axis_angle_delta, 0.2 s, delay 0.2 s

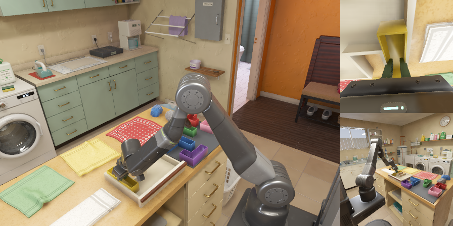R 642 169 46, 43 -5 -90, 10 100 -1, 17. Camera -8 695 807, 51 -72 -48, -82 -57 -3

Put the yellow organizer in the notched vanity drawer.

position: 0.0 0.0 -0.3; rotation: -0.89 -0.38 -0.25 0.1; gripper: 0.9
